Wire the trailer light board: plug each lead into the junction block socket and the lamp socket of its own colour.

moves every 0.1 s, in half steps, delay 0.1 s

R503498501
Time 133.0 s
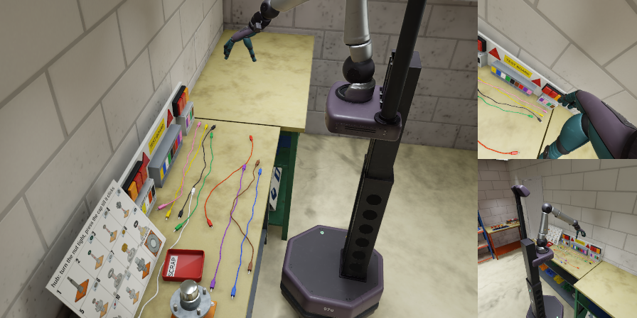C538 R498687666500600500403500523096t515488623i521606624m504606625r487607622l472604602e590589626

hold
Ri501500500r500489501l500498501
Ri502500500m501500500r500458494l502476507
Rm502500500r502437467l506446496
Rm502500500r503451448l507440468
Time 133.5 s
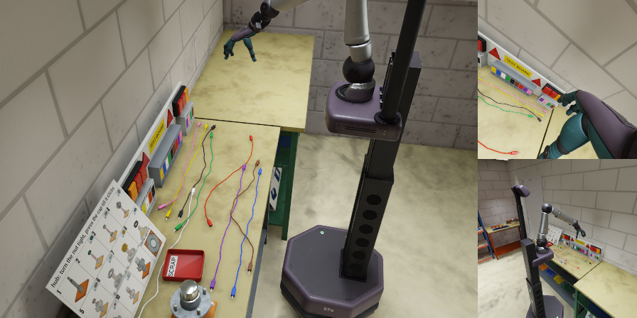C538 R498687667500600500403500523096t515488623i523605624m505606625r487574619l473587608e590589626

Ri501500500l505464455
Rl501491466
Rl500501485
Rr500501495
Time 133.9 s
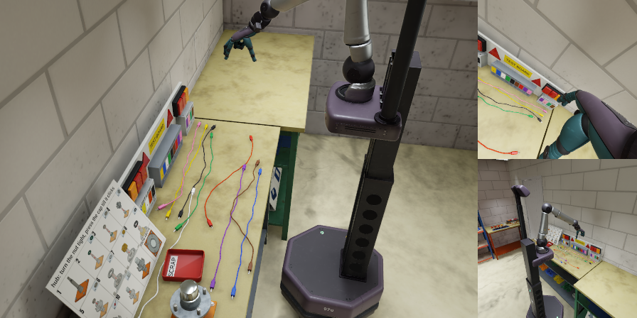C538 R498687667500600500403500523096t515488623i524605624m506606625r490539571l479538563e590589626

Rl500500497 B502497500
B507492500
B510487500
B508490500
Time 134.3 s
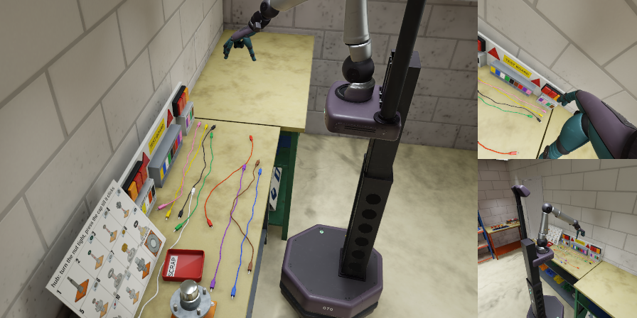C538 R497687669500600500403500523096t515488623i524605624m506606625r490540566l478539559e588589629

hold
B501499500
hold
B502498500
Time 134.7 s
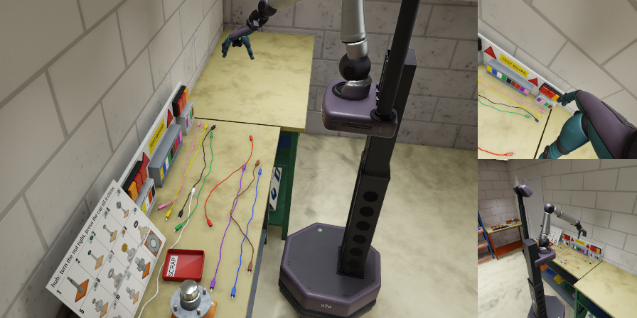C538 R496687671500600500403500523096t515488623i524605624m506606625r490540566l478539559e588589630

B503497500
B504496500
B504495500
B504495500
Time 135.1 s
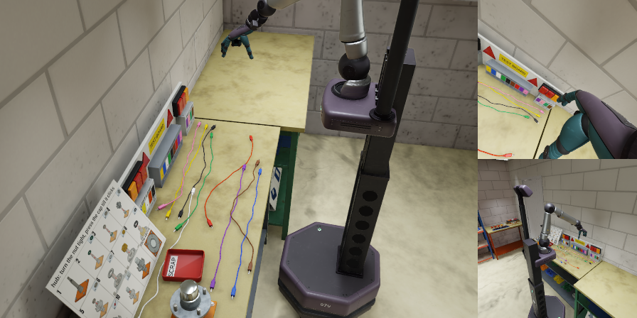C538 R495687673500600500403500523096t515488623i524605624m506606625r490540566l478539559e587589631

B504494500
B505494500
B506493500
B506492500
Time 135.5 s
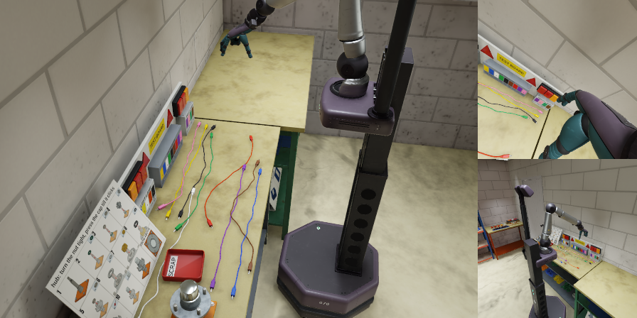C538 R494687675500600500403500523096t515488623i524605624m506606625r490540566l478539559e586589634

B506492500
B507492500
B507492500
B507491500
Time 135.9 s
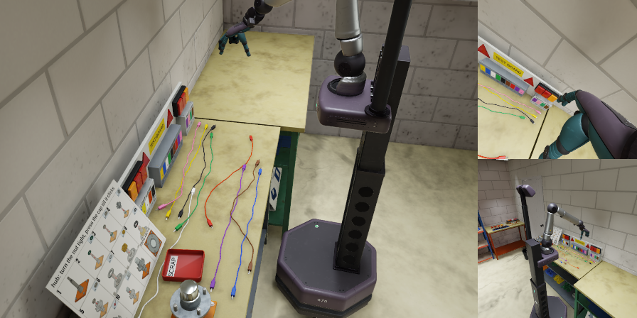C538 R491687680500600500403500523096t515488623i524605624m506606625r490540566l478539559e583589639

B507491500
B507491500
B507491500
B507491500
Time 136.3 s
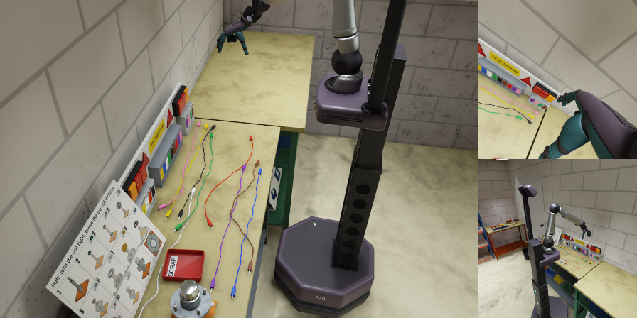C538 R490687683500600500403500523096t515488623i524605624m506606625r490540566l478539559e582589642

B507491500
B507491500
B507492500
B507492500
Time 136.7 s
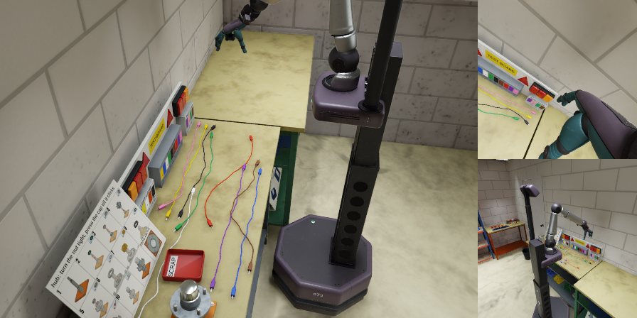C538 R488687688500600500403500523096t515488623i524605624m506606625r490540566l478539559e580589646

B506493500
B506493500
B505493500
B505494500
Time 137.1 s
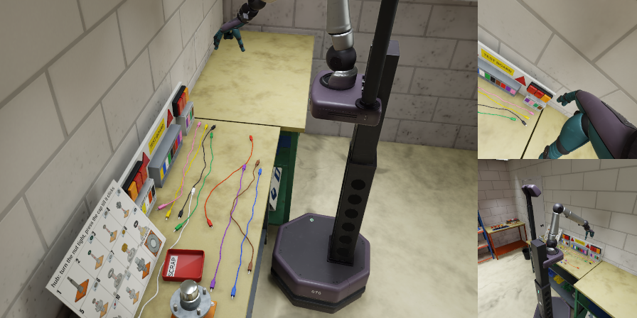C538 R486687691500600500403500523096t515488623i524605624m506606625r490540566l478539559e578589650

B504494500
B504495500
B504496500
B503497500
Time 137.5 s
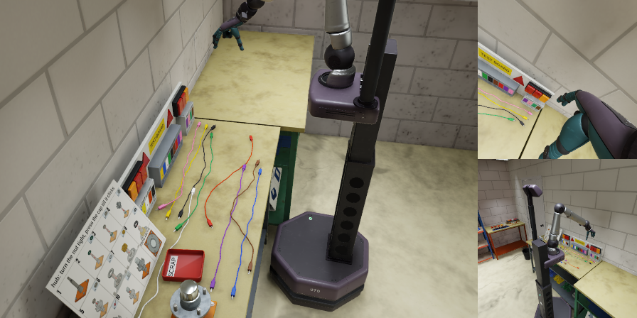C538 R485687694500600500403500523096t515488623i524605624m506606625r490540566l478539559e577589653

B502497500
hold
B501499500
hold
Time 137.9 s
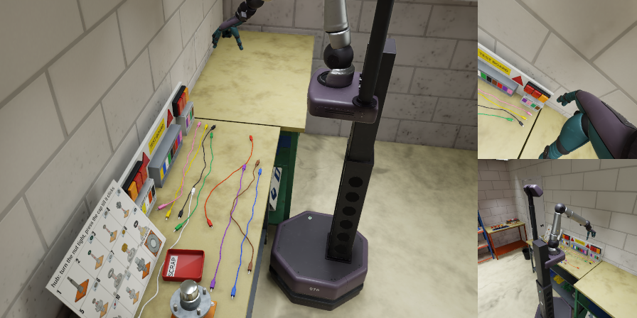C538 R484687695500600500403500523096t515488623i524605624m506606625r490540566l478539559e576589654

hold
hold
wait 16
R503500501
R503506501e500508500
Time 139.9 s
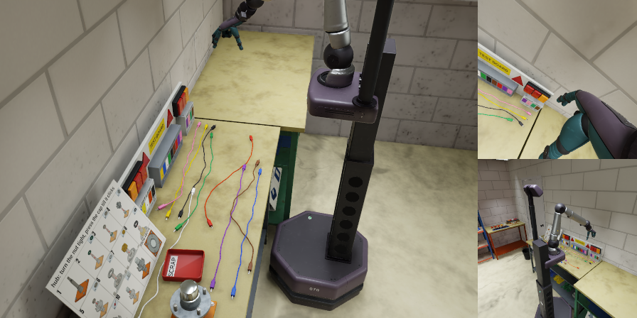C538 R484687695500600500403500523096t515488623i524605624m506606625r490540566l478539559e576589654

R503518501e500518500
R503532501e500534500
R503546501e498546501
R503560501e497554502
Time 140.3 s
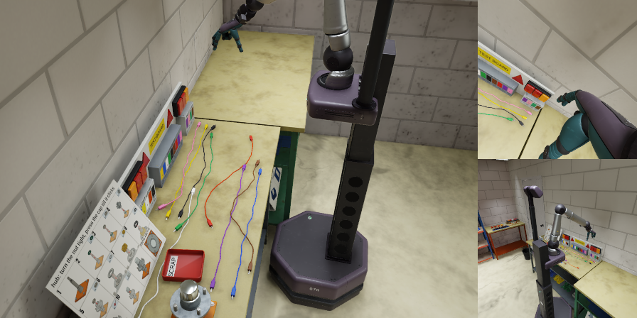C538 R484692695500600500403500523096t515488623i524605624m506606625r490540566l478539559e576593654

R503566501e495558503
R503564501e497558502
R503558501e500556500
R504554499e500556500
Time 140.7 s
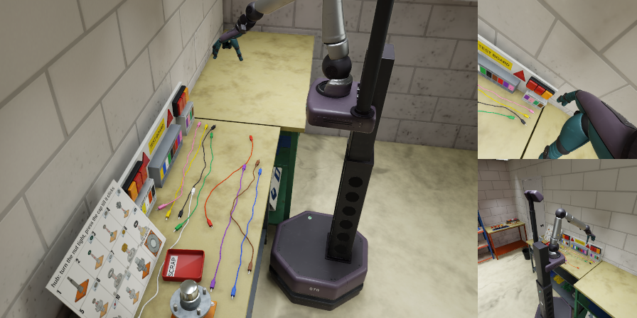C538 R484701695500600500403500523096t515488623i524605624m506606625r490540566l478539559e575600655

R504554499e500554500
R503550501e502554499
R503554501e500556500
R503554501e500556500
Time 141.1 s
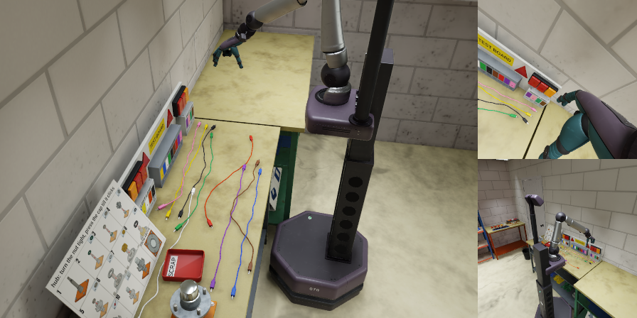C538 R484710695500600500403500523096t515488623i524605624m506606625r490540566l478539559e575609655

R503554501e500556500
R502554499e500556500
R502552499e502556499
R502554499e502556499
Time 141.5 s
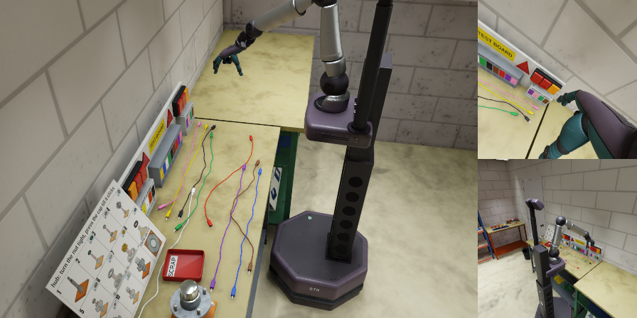C538 R484720695500600500403500523096t515488623i524605624m506606625r490540566l478539559e575618655

R503552501e502556499
R503548501e503554498
R503536501e507548495
R503520501
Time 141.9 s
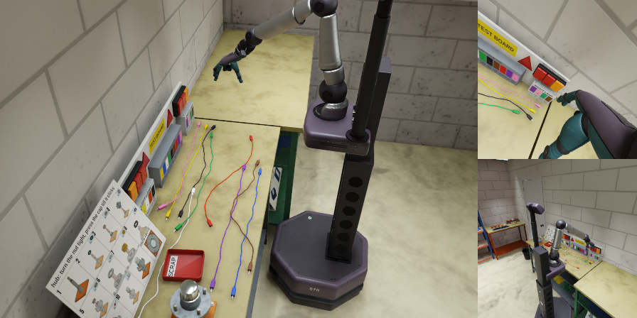C538 R484729695500600500403500523096t515488623i524605624m506606625r490540566l478539559e576630654

hold
hold
hold
R497518495498498501500t500509501i500488501m500491500
R489540491498494501500t500512501i500485501m500488500
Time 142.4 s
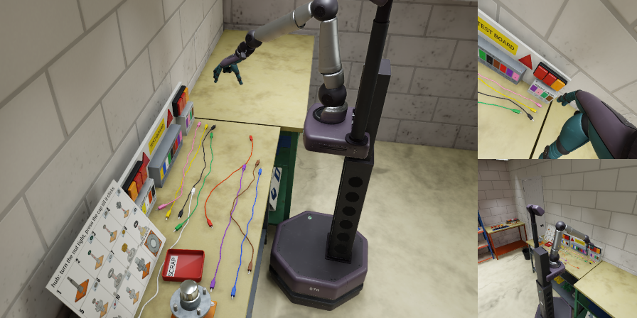C538 R484730695500600500403500523096t515488623i524605624m506606625r490540566l478539559e576631654

R473580482496486501500t500514501i500487500m500488500
R459612475494480502500t500512500i500489500m500488500
R448638470491474501500t500512500i500488500m500488500
R444650468491472501500t500512500i500488500m500488500
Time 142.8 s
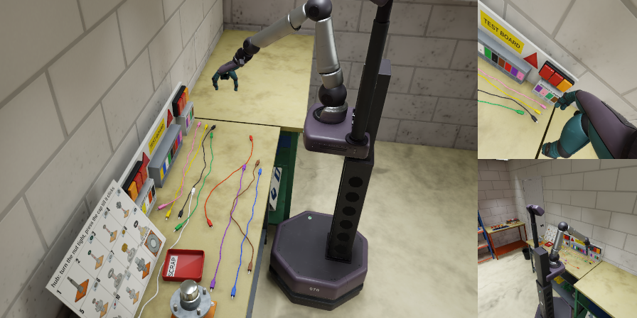C538 R480740692500600498401501517071t515504625i524588625m506591625r490540566l478539559e570634660

R444654468489472502500t500511500i500488500m500488500
R447652466489474502500t500510500i500488500m500488500
R452638470491478501500t500509500i500492500m500488500
R460618474494482502500t500510500i500494500m500495500
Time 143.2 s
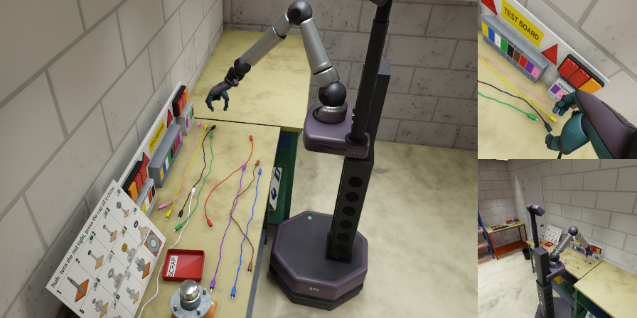C538 R470768686501600492400501499037t515519624i524570626m506573625r490540566l478539559e553652687

R472588480497488502500t500505500m500495500
R482560488t500504500m500496500
R490532492t500502499i500498499m500498499
Rt501511497i499494498m500495498r500501498l501501498
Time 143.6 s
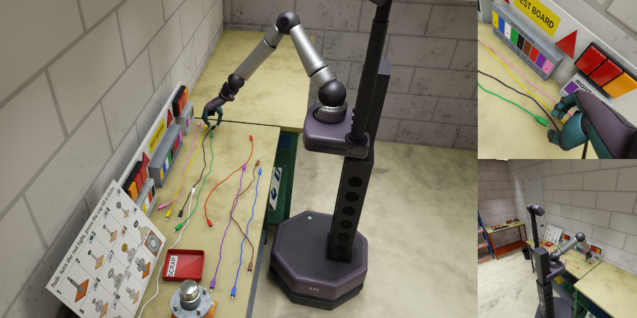C538 R465782684501599490400501493025t515526625i524566626m506567626r490540566l478539559e548662695

Rt500503499i500498499m500498499r500500499l501500500
Rt501507498i500497499m500496499r500500498l500500499
R503498501t501510497i499496499m500495498r500500497l500500497
Rt501509498m500495499l501500497
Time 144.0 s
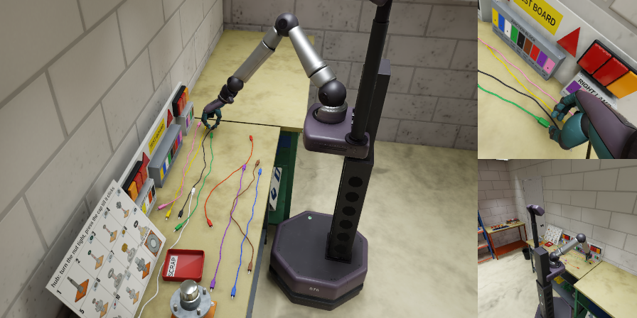C538 R464783683501599490400500493015t516533623i523562624m506563624r490540565l479539559e547664696

Rt499492503i501505502m500504502r500500502l500500502
Rr500500502
Rr500500502
Rr500500502
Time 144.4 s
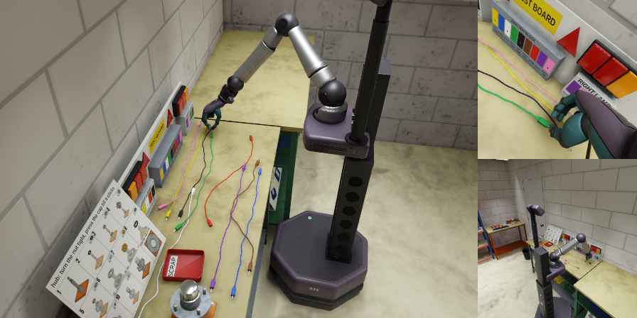C538 R465783683501599490400500493017t515532624i524563625m506564625r490540564l479539559e547663696

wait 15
R503498498
hold
hold
R503498501
hold
R503498501500498500500
hold
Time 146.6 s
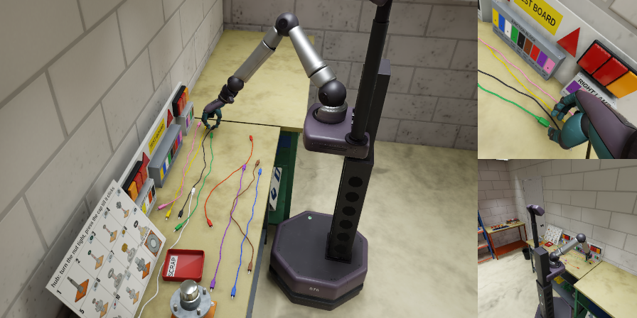C538 R465783683501599490400500493021t515529625i524565626m506565625r490540566l478539559e547663696

R501502497500500500500
R499508496500504500500
R498520489500508500500
R494534485500512500500
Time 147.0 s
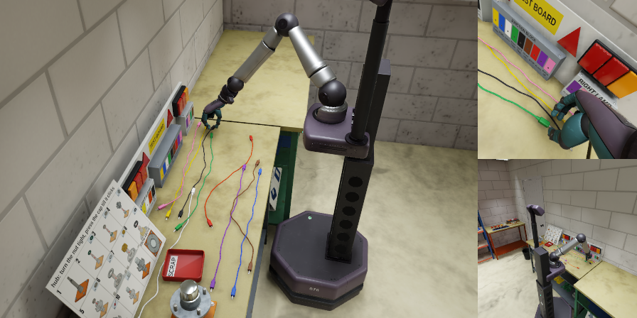C538 R464784683501599490400500494021t515529625i524565626m506565625r490540566l478539559e547664696

R495540482498512501500
R495542486
R497534492
R499524496500502500500
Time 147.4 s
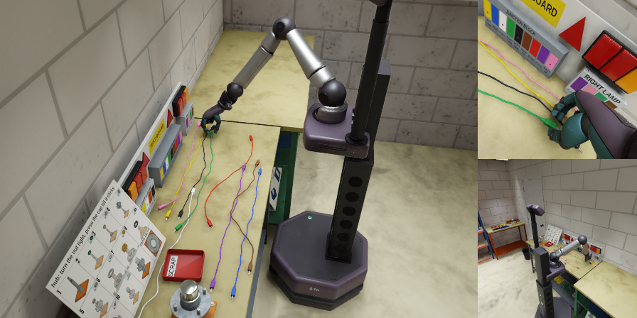C538 R463790680500599489400500499021t515529625i524565626m506565625r490540566l478539559e545669699

R500514500
R502510499
Rt500506500i500494500m500495500
R502504499
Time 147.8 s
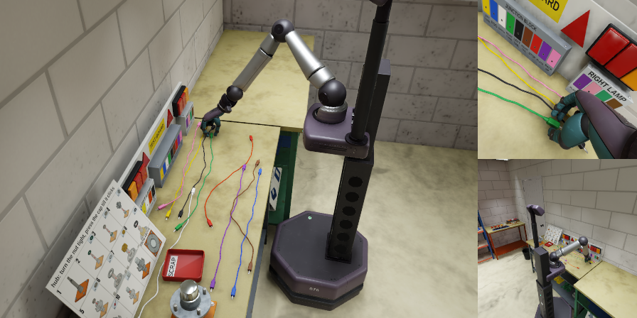C538 R463793680500599489400500500021t515529625i524565626m506565625r490540566l478539559e544672701

Rt500506500i500494500m500495500
Rt500505500i500494500m500494500
Rt500500499i499499500
Rt500500499m500494499
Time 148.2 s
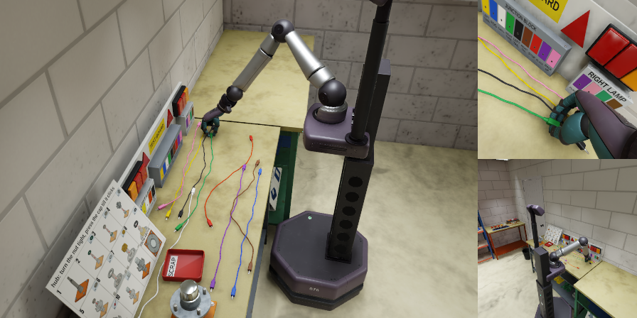C538 R463793680500599490400500500011t515534625i524558626m506560626r490540566l478539559e544673701

Rt501511497i498492498m500495498r500500499
Rt503529489i497484494m499487493r500500497l501500498
Rt506542477i496477489m498480488
Rt507545473i495475487m498478487r500500497l501500497
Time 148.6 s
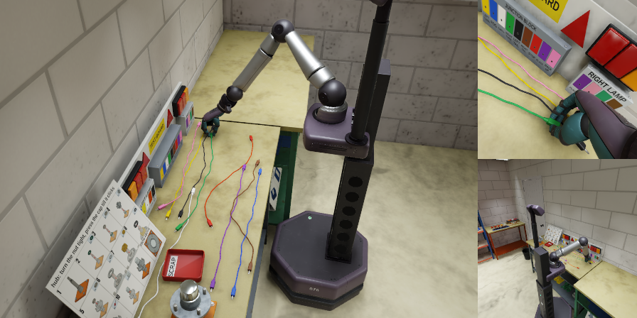C538 R463793680500599490400500500007t515536624i523557626m506559625r490540564l479539558e544673701

Rr500500497
Rm496479488r500500497l501500498
Ri494476488r500500497l500500498
Rt508545473r500500497l500500498
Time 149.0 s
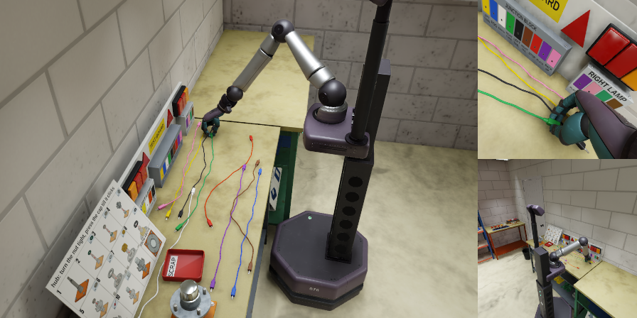C538 R463793680500599489400500500006t514536624i524556626m508558625r491540561l479539555e544673701

hold
Rm497478488r499501498l500501498
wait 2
R508490504i494475488r500501499l500501499
R518478512
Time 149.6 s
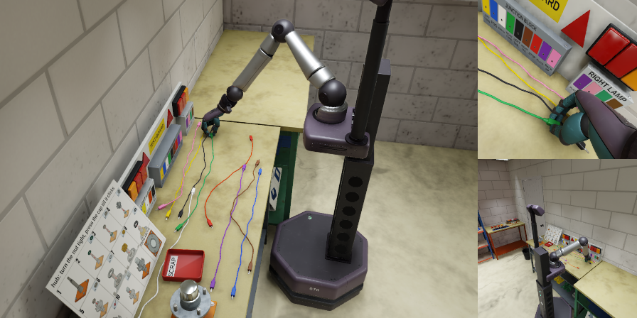C538 R463793680500599489400500500006t514536624i525556626m508558625r490541558l479540552e544673701

R542462532
R565454552r500501499l500501499
R588458575500504500500
R600470592500506500500
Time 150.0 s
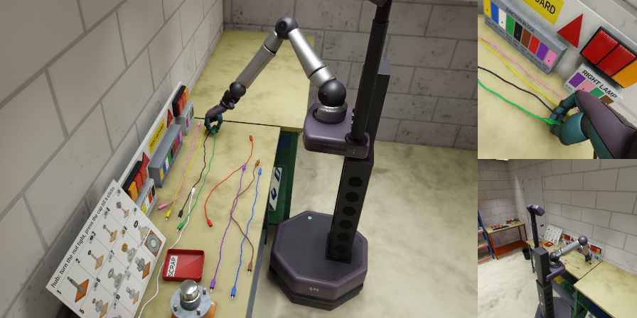C538 R468789684500599489400500500006t514536624i523556626m508558625r490542557l478541552e549668702

R598484607500510500500
R589494618500512500500
R580500627500514500500
R575502630500514500500e566502525
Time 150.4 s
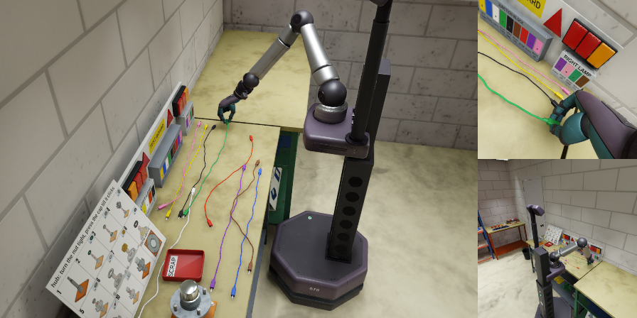C538 R483785700499599490400500504006t514536624i523556626m508558625r490542556l478542551e566665709

R576502632499514498500e559502518
R575502633500514500500e552504515
R575502633500514500500e549508518
R575502633500514500500e544512518
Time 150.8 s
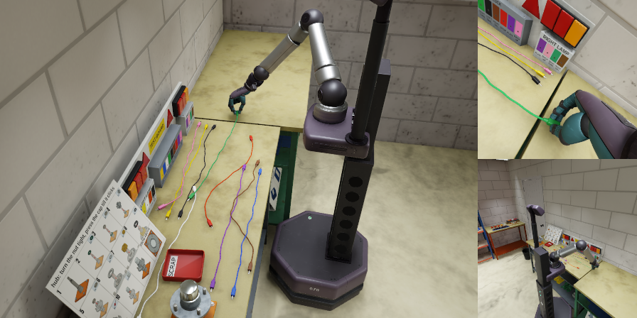C538 R495785722499599489401500512006t514536624i523556626m508558625r490542556l478542551e577665713

R574502631502514499500
R575504630502514499500
R575502630502514499500
R575502630500514500500
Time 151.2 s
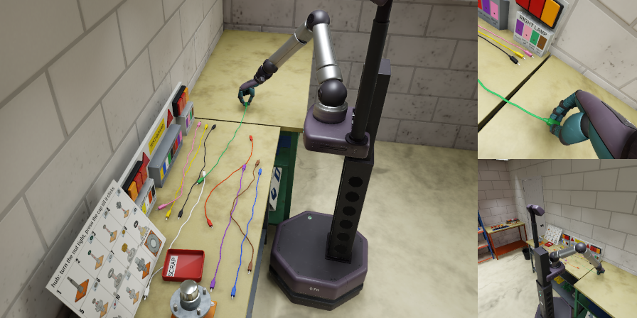C538 R509786746498599490402500521006t514536624i523556626m508558625r490542556l478542551e585669717

R575502630500514500500
R574502629500512500500
R570508622
R564514611
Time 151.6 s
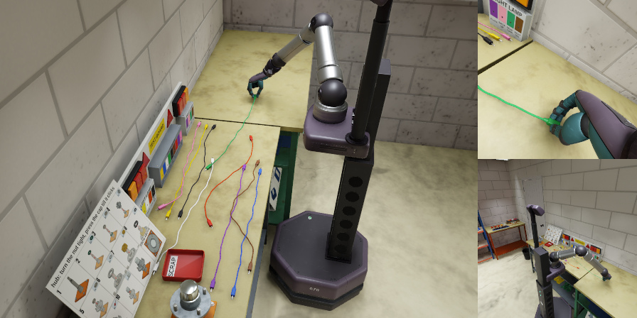C538 R521787768497599490404500528006t514536624i523556626m508558625r490542556l478542551e589675721

R552526590503502501500
R539532568
R525530543
R518524526500502500500
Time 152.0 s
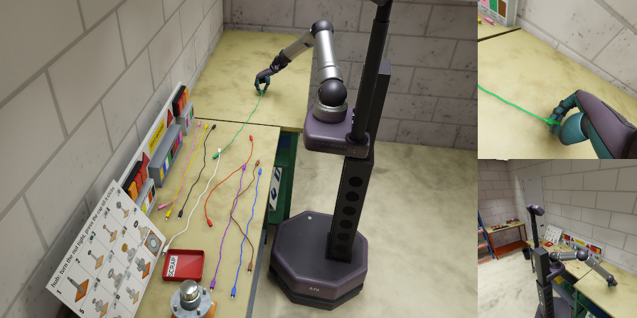C538 R528790782497599490404500529006t514536624i523556626m508558625r490542556l478542551e590682724

hold
R506504505
hold
hold
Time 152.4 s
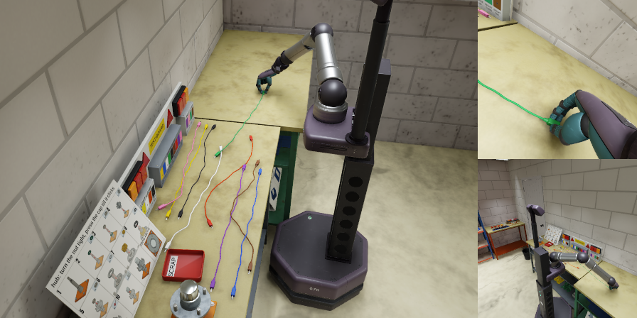C538 R530793785497599490405500530006t514536624i523556626m508558625r490542556l478542551e591686726

hold
hold
Rt506542477i496477489m497480489r500501499
Rt502521493i498489496m498490496
R501500497t500499500i500501500m500501500r500499500
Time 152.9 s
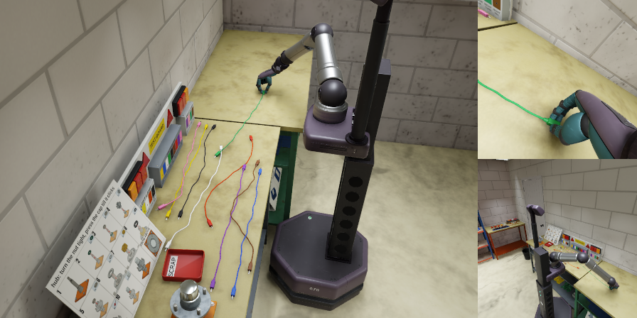C538 R530793786497599490405500530006t514536624i523557626m507559625r490543556l478542551e591686726

Rt501498500i500503500m501502500r500499501
Rt500496500i500504500m501504500
Rt500493499i500509499m500509499r500500503l500499501
Rt501494499i500507499m499509500r500499503l501498505
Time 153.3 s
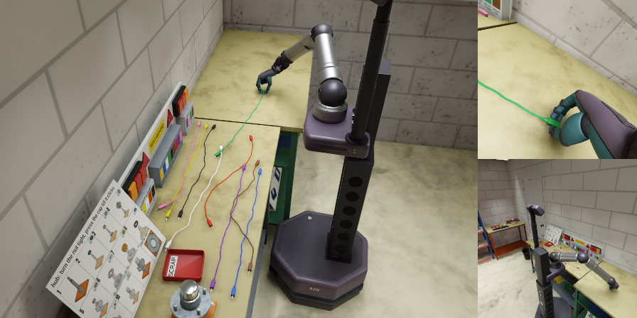C538 R530793786497599490405500530012t514533625i523559626m508561625r490542556l478542551e591686726

R501498497t501497500i501504500m499508501r500499507l500499504
Rm498505500l501498504
Rm499503501l501498503
Rt500501500i500499500r500500502l501499503
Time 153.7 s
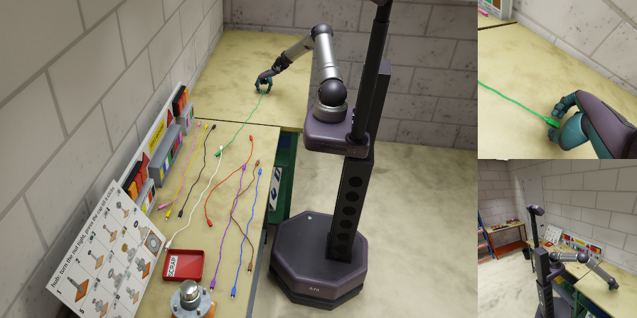C538 R530793786497599490405500530025t515528624i524566626m506570625r490540563l478540556e591686726

Rm500498501r500500502
hold
Rm500498500l500500501
R502490496t500501500i500498500
R502472496t501506499i499496499m500497499r500500499
R496440483t501512497i499494498m500494498r500500497l500501498
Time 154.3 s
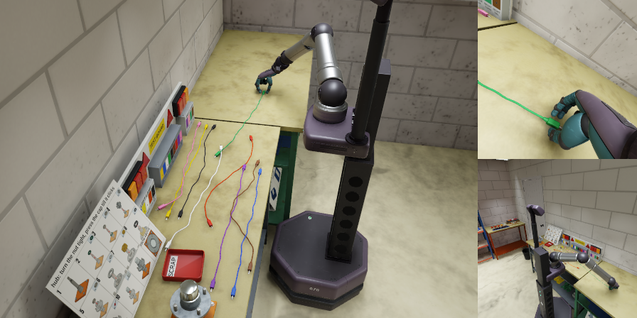C538 R530793786497599490405500530023t515529624i524565626m506569625r490541566l479539559e591686726

R486406461500498500500t501515496i499493498m500493498l501500497e493420461
R471394430500496500500t499495501i501503501m500498501r500500502l500500501e491400448
R457406396500492500500r500500502l500500502e490396439
R446434369500488500500r500500502l500500502
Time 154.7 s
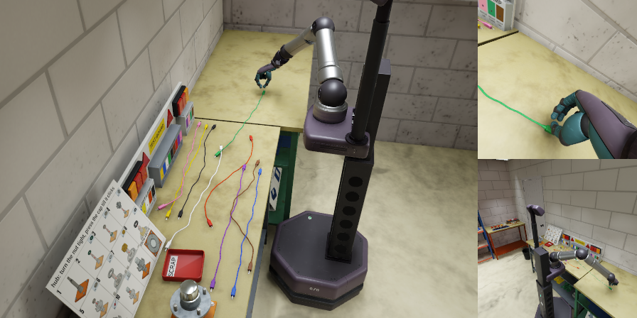C538 R528781781497599490404500529006t516540622i523559624m506563624r490540564l479539557e590675721

R439464352500486500500t500496501
R435484346500484500500
R434496341500484500500
R433498340498482501500
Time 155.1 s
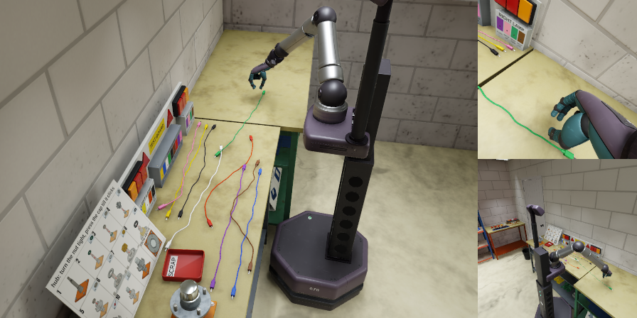C538 R519773759498599490403500523020t515529624i524564626m506564625r490540566l479539559e589662712

R435498339498482501500
R436498340500482500500
R434498341500484500500
R434498341500484500500
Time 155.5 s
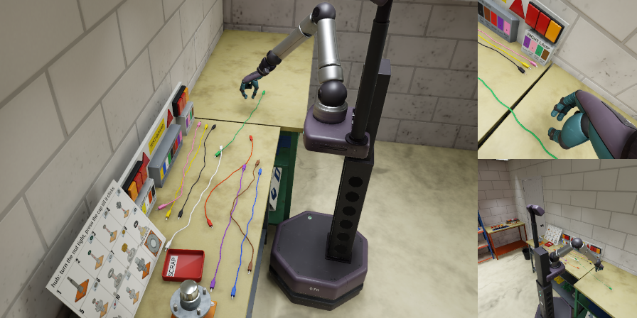C538 R508773733499599490401500513020t515529625i524564626m506564625r490540566l479539559e586656707

R434498341500484500500
R437498342500482500500
R436498340500482500500
R434498341498482501500
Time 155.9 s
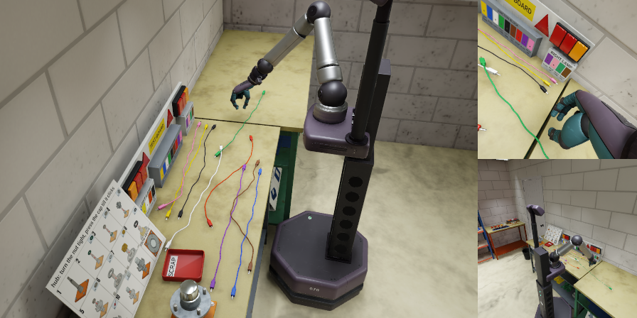C538 R497773708500600490400500504020t515529625i524564626m506564625r490540566l479539559e579654703

R434498341498484501500
R435502343498484501500
R436508345500484500500
R443524357500486500500
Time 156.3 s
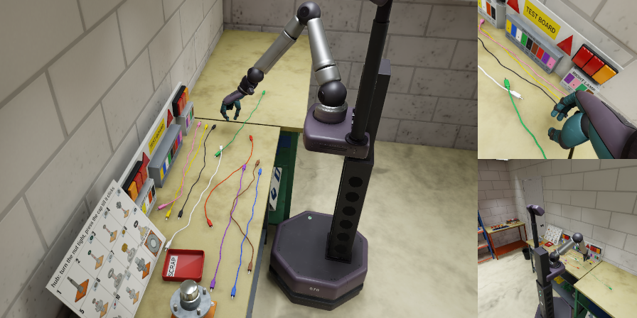C538 R486773682501599489400500494020t515529625i524564626m506564625r490540566l479539559e567653698

R453542382
R467550413500496500500e431554509
R479544444e450550520
R489528466e471536518
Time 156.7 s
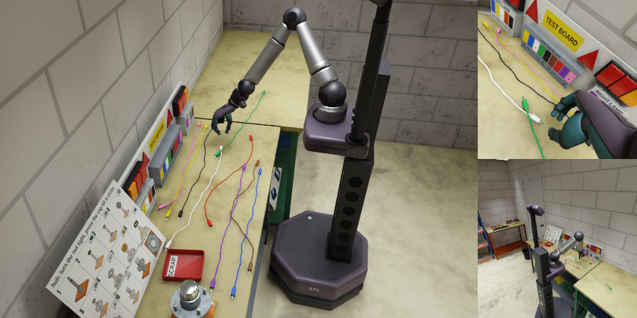C538 R477779661502599490401501488020t515529625i524564626m506564625r490540566l479539559e553657694

Re485520510
hold
hold
R503500501
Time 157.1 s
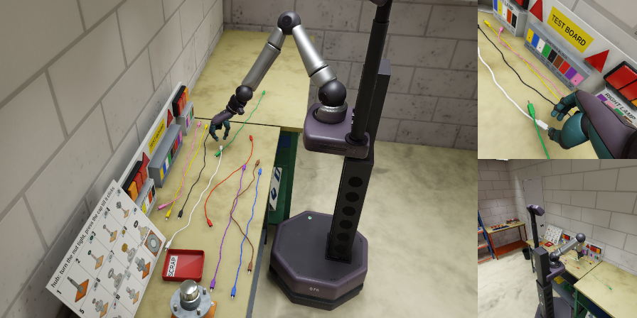C538 R475782657502599490401500488020t515529625i524564626m506564625r490540566l479539559e549662696

hold
hold
R501506497500502500500
R501514494500504500500
R502530489500508500500
